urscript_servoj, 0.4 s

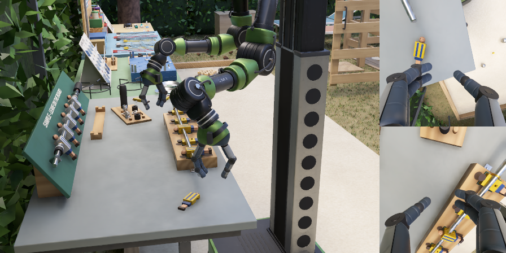R joints -8 -10 103 17 -56 154, 459 -139 936, 0 0 -100, -87 -50 0, 46, tips 0 -32 146, 12 31 147, -12 31 147. L joints 38 12 78 -38 -104 -73, 382 540 935, 0 0 -100, -87 50 0, 41, tips 0 30 146, 12 -29 147, -12 -29 146. Torso joints 810. Base. Camera 683 1691 1514, -19 -92 -35, -98 21 -3
servoj([-0.1425, -0.1687, 1.7996, 0.2908, -0.9838, 2.6847]) # right
rq_move(162) # right
set_thumb([0.000, -0.032, 0.146]) # right
set_index([0.012, 0.031, 0.147]) # right
set_middle([-0.012, 0.031, 0.147]) # right
servoj([0.6619, 0.2150, 1.3638, -0.6648, -1.8221, -1.2757]) # left
rq_move(171) # left
set_thumb([0.000, 0.030, 0.146]) # left
set_index([0.012, -0.029, 0.147]) # left
set_middle([-0.012, -0.029, 0.146]) # left
set_torso([0.810])
set_base([0.000, 0.000, 0.0000])

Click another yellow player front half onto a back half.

servoj([0.6616, 0.2120, 1.3684, -0.6632, -1.8179, -1.2719]) # left
set_thumb([0.000, 0.029, 0.146]) # left
set_index([0.012, -0.029, 0.146]) # left
set_middle([-0.012, -0.028, 0.146]) # left
set_base([0.001, 0.002, -0.0693])
